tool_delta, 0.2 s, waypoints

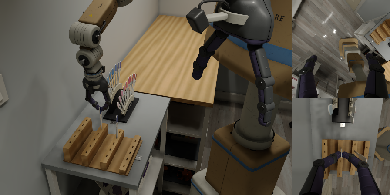R -162 616 877, 5 98 17, 96 0 -26, 0, tips 0 -8 146, 0 9 147. L 131 233 379, 0 100 0, -50 0 87, 126, tips 0 75 146, 0 -74 147. Base. Camera 770, 1 54 84, 100 -2 0

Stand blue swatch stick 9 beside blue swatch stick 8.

R500500500t500507496i500488494 L500500500500500500500 B500500500
